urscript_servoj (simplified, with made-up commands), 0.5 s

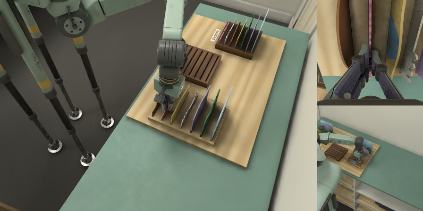R joints -42 101 86 119 79 89 21, 628 -130 60, 0 0 -100, 99 -13 0, 2. Torso joints 618. Base. Camera 763 -621 794, -19 54 -82, 95 33 0
servoj([-0.7398, 1.7593, 1.4923, 2.0712, 1.3709, 1.5490, 0.3598])
rq_move(250)
set_torso([0.618])
set_base([0.000, 0.000, 0.0000])

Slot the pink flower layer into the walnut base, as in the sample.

servoj([-0.8290, 1.8250, 1.3536, 2.0418, 1.2488, 1.6421, 0.4433])
rq_move(254)
set_base([0.000, 0.000, 0.0001])
